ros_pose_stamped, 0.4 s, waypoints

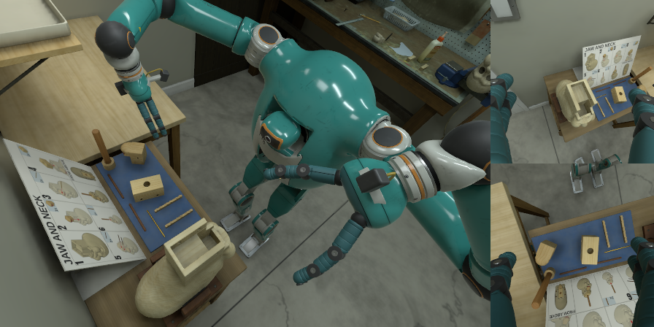R 420 -257 1054, -21 6 -98, 21 98 2, 126, tips 0 -75 146, 12 74 147, -12 74 147. L 450 233 1296, 67 -37 -64, -40 -91 11, 126, tips 0 75 145, 12 -74 147, -12 -74 147. Base. Camera 639 260 1620, -49 -34 -80, -75 63 20
right_pose: {position: {x: 0.4195, y: -0.2566, z: 1.0539}, orientation: {x: -0.104, y: -0.989, z: -0.019, w: 0.107}}
right_gripper: {position: 0.1261}
right_thumb: {thumb_x: 0.0000, thumb_y: -0.0749, thumb_z: 0.1456}
right_index: {index_x: 0.0115, index_y: 0.0736, index_z: 0.1467}
right_middle: {middle_x: -0.0115, middle_y: 0.0737, middle_z: 0.1467}
left_pose: {position: {x: 0.4504, y: 0.2332, z: 1.2960}, orientation: {x: 0.891, y: -0.165, z: 0.401, w: 0.134}}
left_gripper: {position: 0.1261}
left_thumb: {thumb_x: 0.0000, thumb_y: 0.0751, thumb_z: 0.1454}
left_index: {index_x: 0.0115, index_y: -0.0741, index_z: 0.1465}
left_middle: {middle_x: -0.0115, middle_y: -0.0741, middle_z: 0.1465}
base: {forward: 0.0000, left: 0.0000, turn_left: 0.000}

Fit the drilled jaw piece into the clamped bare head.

right_pose: {position: {x: 0.4208, y: -0.2611, z: 1.0516}, orientation: {x: -0.145, y: -0.983, z: -0.008, w: 0.109}}
right_middle: {middle_x: -0.0115, middle_y: 0.0736, middle_z: 0.1468}
left_pose: {position: {x: 0.4507, y: 0.2331, z: 1.2959}, orientation: {x: 0.891, y: -0.165, z: 0.401, w: 0.135}}
base: {forward: -0.0001, left: -0.0002, turn_left: 0.000}
